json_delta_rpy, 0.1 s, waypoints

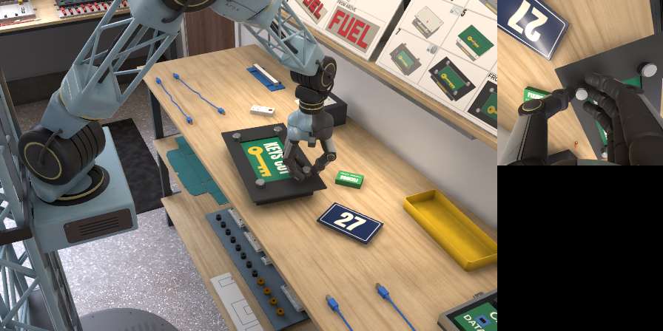R 634 -44 87, 0 0 -100, -89 46 0, 20, tips 0 -20 175, 30 17 177, 0 23 179, -30 17 177. Camera 98 -1019 869, 29 77 -57, 93 -37 -2

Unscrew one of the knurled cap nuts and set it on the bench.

{"arm": {"position": {"x": 0.1, "y": -0.1, "z": 14.8}, "rotation": {"roll": 0.0, "pitch": 0.1, "yaw": -0.2}, "grip": 0.04, "thumb": {"thumb_x": 0.0, "thumb_y": 5.7, "thumb_z": -1.7}, "index": {"index_x": 0.0, "index_y": 0.0, "index_z": -0.4}, "middle": {"middle_x": 0.0, "middle_y": -9.1, "middle_z": -3.0}, "ring": {"ring_x": 0.0, "ring_y": 0.0, "ring_z": 0.1}}}
